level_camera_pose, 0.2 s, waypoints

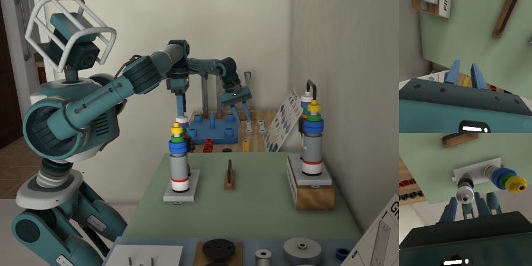R -76 337 1367, 0 100 1, -11 1 -99, 41. L 147 412 1484, 29 96 -3, -95 30 8, 27. Base. Camera 596, -1 29 96, 100 5 0
R481584592500600501489501401041 L537603621529596497405530508027 B500500500

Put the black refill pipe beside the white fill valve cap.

R482579588500600501489501401070 L536604619530595497405530509027 B501499500
